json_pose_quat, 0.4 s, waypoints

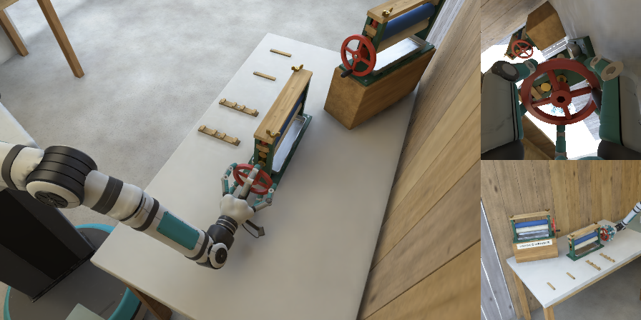R 480 609 89, -30 95 0, -95 -30 -14, 119, tips 0 -68 147, 65 -21 147, 40 55 147, -39 54 147, -66 -21 147. Base. Camera 829 191 928, -41 43 -80, 72 69 0
{"arm": {"position": [0.480, 0.609, 0.089], "rotation": [0.457, -0.597, 0.378, 0.540], "gripper": 0.119, "thumb": [0.000, -0.068, 0.147], "index": [0.065, -0.021, 0.147], "middle": [0.040, 0.055, 0.147], "ring": [-0.039, 0.054, 0.147], "little": [-0.066, -0.021, 0.147]}, "base": [0.000, 0.000, 0.000]}

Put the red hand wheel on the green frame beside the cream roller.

{"arm": {"position": [0.475, 0.621, 0.089], "rotation": [0.465, -0.599, 0.372, 0.536], "gripper": 0.104, "thumb": [0.000, -0.038, 0.143], "index": [0.022, -0.001, 0.138], "middle": [0.017, 0.015, 0.138], "ring": [-0.014, 0.016, 0.138], "little": [-0.022, -0.006, 0.139]}}
